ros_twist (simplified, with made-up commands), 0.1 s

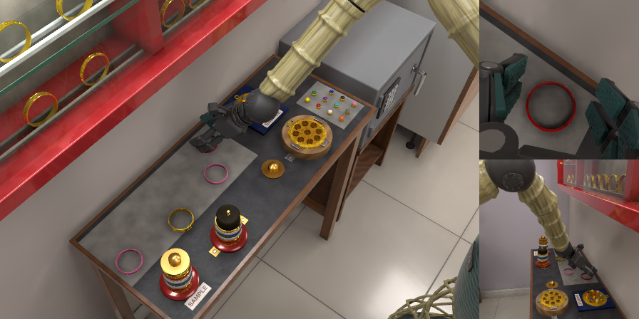R 889 -246 48, 70 4 -71, 6 -100 0, 80. Base. Camera 479 608 1193, 20 -56 -80, -94 -34 0

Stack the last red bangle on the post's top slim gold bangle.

twist: {linear: {x: 0.000, y: -0.002, z: -0.061}, angular: {x: 0.00, y: 0.00, z: 0.00}}
gripper: {position: 0.080}
cmd_vel: {linear: {x: 0.000, y: 0.000}, angular: {z: 0.00}}
